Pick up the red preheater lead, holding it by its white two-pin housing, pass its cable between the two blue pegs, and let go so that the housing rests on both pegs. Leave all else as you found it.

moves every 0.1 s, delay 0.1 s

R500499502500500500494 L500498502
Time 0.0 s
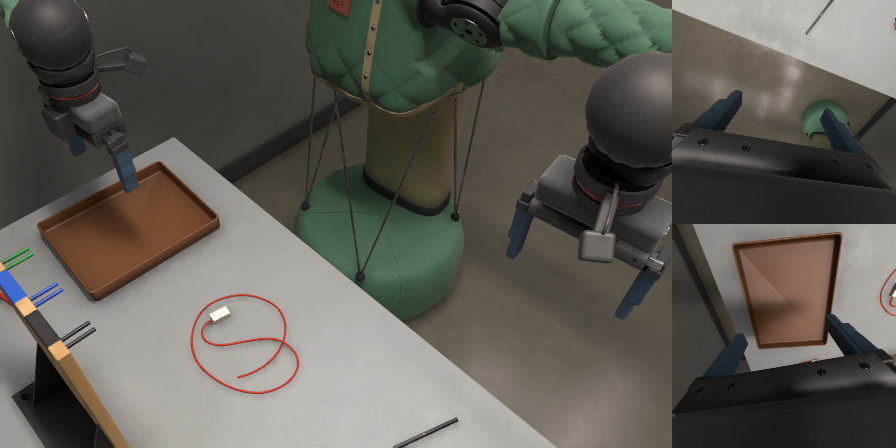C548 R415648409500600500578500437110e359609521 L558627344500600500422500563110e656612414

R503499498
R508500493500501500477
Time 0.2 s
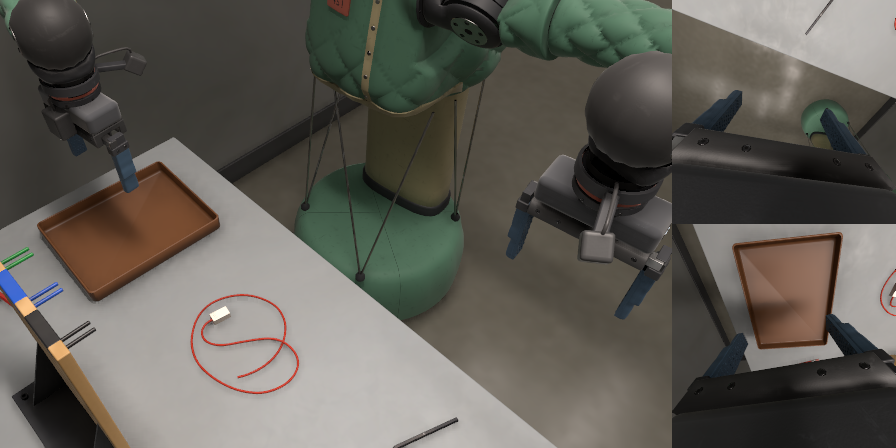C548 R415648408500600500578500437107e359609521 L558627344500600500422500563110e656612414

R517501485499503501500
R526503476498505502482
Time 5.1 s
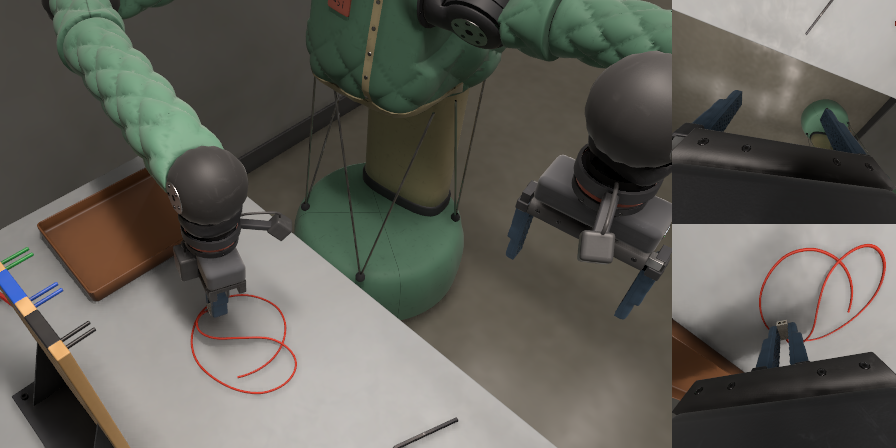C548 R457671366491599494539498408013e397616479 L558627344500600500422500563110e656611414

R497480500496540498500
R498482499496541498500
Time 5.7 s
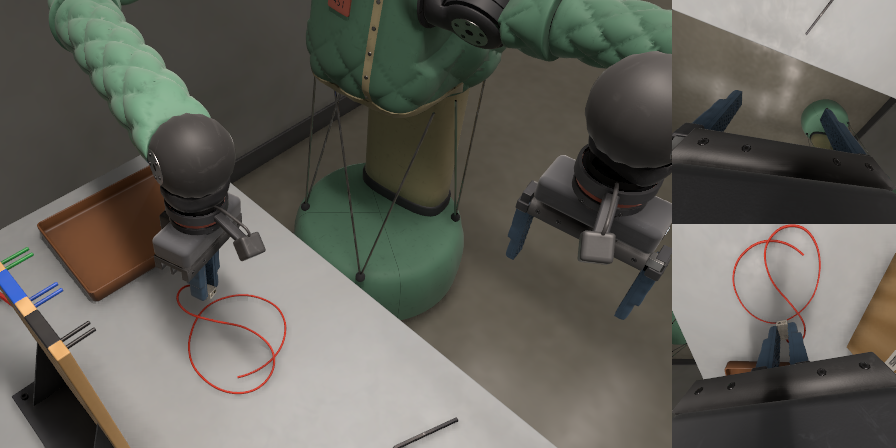C548 R455658364491599494443490419013e399608479 L558627344500600500422500563110e656611414

R496483497494540498500
R495483496491540499500
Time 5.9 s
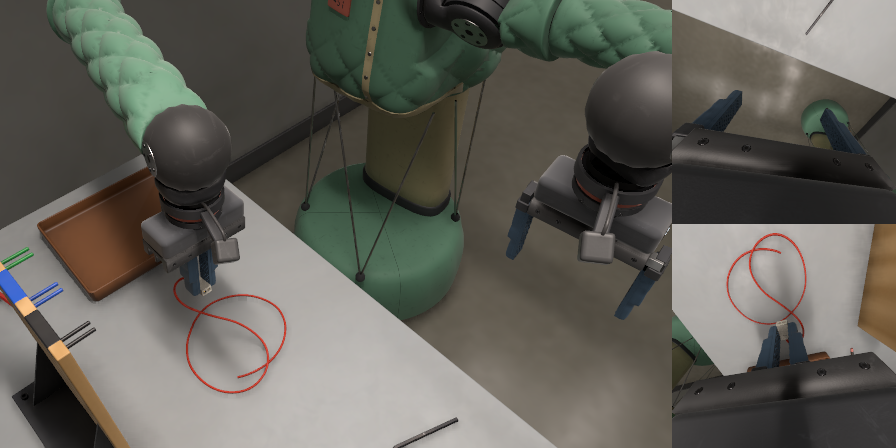C548 R455655363490599493421488440013e400605480 L558627344500600500422500563110e656611414

R494483496489539500500
R494484495487537500500
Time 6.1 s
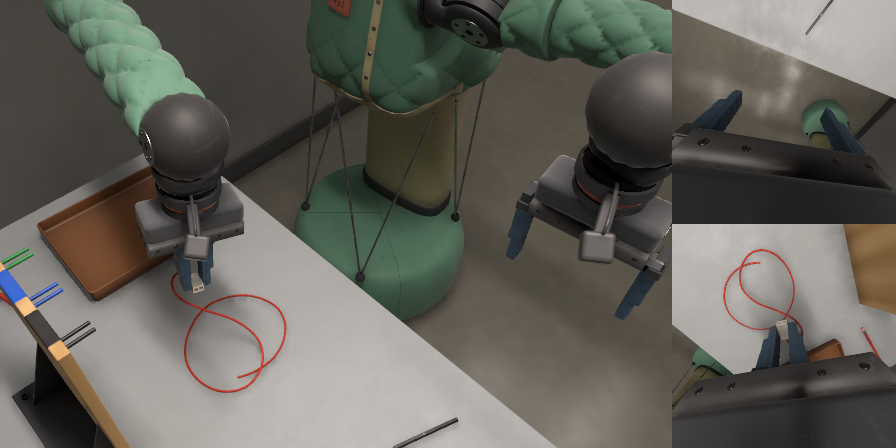C548 R454652362488599489410485460013e400603480 L558627344500600500422500563110e656611414

R494484494484536499500
R495484494481533499500
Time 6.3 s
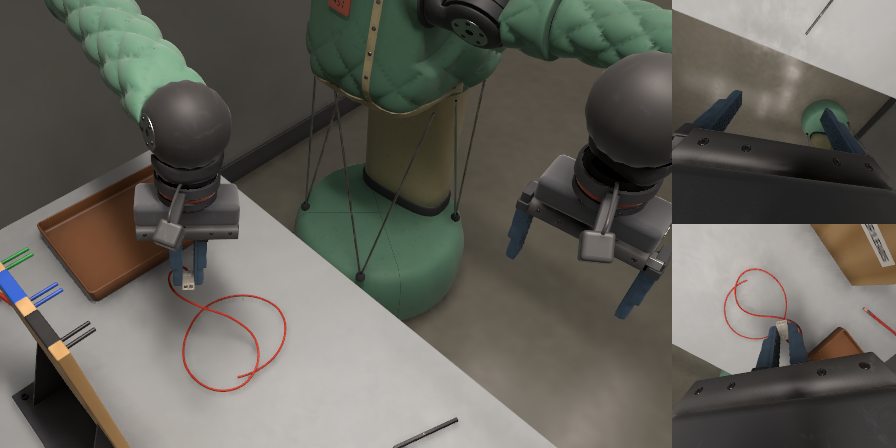C548 R452649361485597483402483489013e399600481 L558627344500600500422500563110e656611414

R494484494480531499500
R493483493477528499500
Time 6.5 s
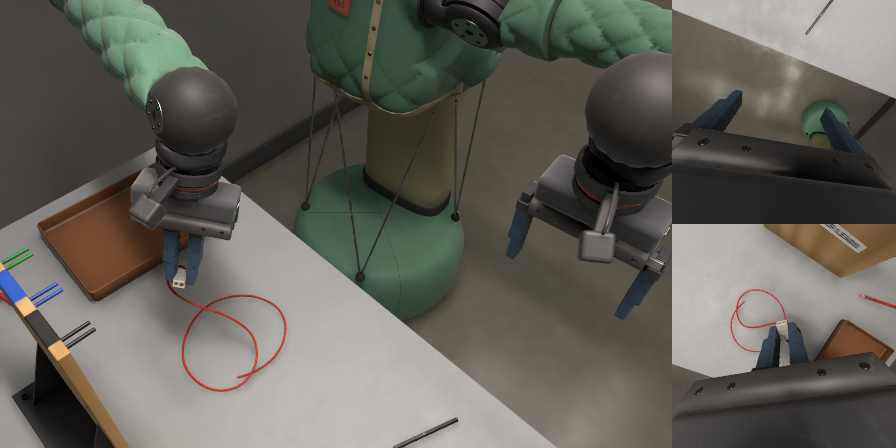C548 R451646359480594473403484516013e398597483 L558627344500600500422500563110e656611414

R492482492475524500500
R491479490474518502500
